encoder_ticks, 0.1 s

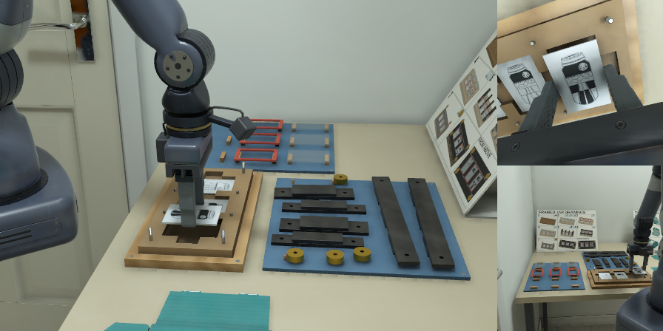R joints 39 30 117 0 34 -3, 304 -198 52, 0 1 -100, -59 -81 0, 55. Torso joints 492. Base. Camera -37 -962 480, 46 80 -40, 86 -50 -2
2494,2388,3375,2050,2433,2014,55,492,0,0,2048

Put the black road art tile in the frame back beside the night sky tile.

2493,2418,3379,2050,2400,2014,54,492,0,0,2048
